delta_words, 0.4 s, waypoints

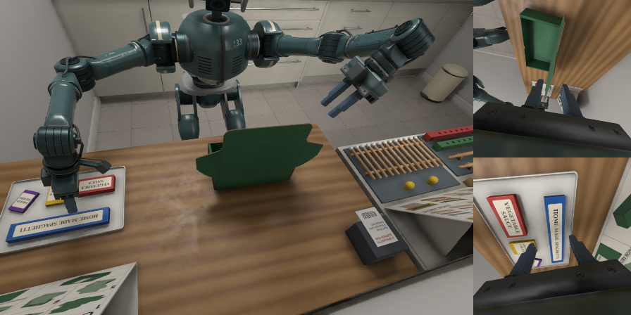R -390 596 309, -22 97 -13, 41 -3 -91, 65. L 282 357 482, -53 84 -10, 22 2 -98, 35. Base. Camera 712, 8 77 63, 99 -10 0

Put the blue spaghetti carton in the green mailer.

R left 38 down 2 near 24 tipaway 1 cw 9 L right 1 down 1 ccw 1 B499500500
